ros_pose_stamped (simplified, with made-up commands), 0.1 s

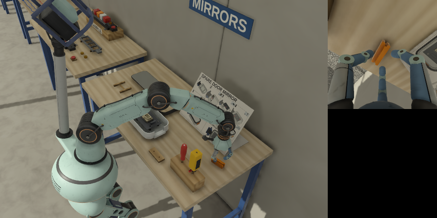R 479 -396 57, 0 0 -100, 99 13 0, 47, tips 0 -32 147, 27 16 146, -27 16 147. Base. Camera -384 -990 1241, 48 59 -65, 79 -61 2
pose: {position: {x: 0.4794, y: -0.3959, z: 0.0573}, orientation: {x: -0.658, y: -0.753, z: -0.001, w: 0.001}}
gripper: {position: 0.0471}
thumb: {thumb_x: 0.0000, thumb_y: -0.0316, thumb_z: 0.1468}
index: {index_x: 0.0272, index_y: 0.0158, index_z: 0.1465}
middle: {middle_x: -0.0272, middle_y: 0.0158, middle_z: 0.1467}
base: {forward: 0.0000, left: 0.0000, turn_left: 0.000}

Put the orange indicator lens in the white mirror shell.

pose: {position: {x: 0.4802, y: -0.3993, z: 0.0507}, orientation: {x: -0.654, y: -0.757, z: 0.001, w: -0.001}}
gripper: {position: 0.0472}
thumb: {thumb_x: 0.0000, thumb_y: -0.0319, thumb_z: 0.1466}
index: {index_x: 0.0275, index_y: 0.0158, index_z: 0.1465}
middle: {middle_x: -0.0270, middle_y: 0.0162, middle_z: 0.1467}
